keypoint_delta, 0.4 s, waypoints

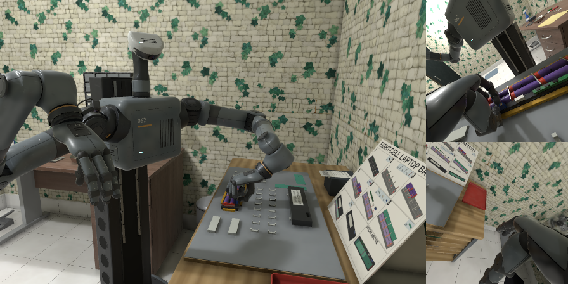R -239 224 557, 0 100 -1, 78 0 -62, 96, tips 17 -13 122, 29 106 123, 6 107 125, -18 107 121. L 92 429 954, -19 98 3, 98 19 -1, 0, tips 16 -37 108, 25 -55 110, 6 -45 64, -14 -43 56. Base. Camera 461, 0 22 98, 100 -2 0

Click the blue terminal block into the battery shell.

R500500500t500500500i500500500m500500500r500500500 L500500500505501500495499500t501505499i501493499m500501505r500501505 B500500500
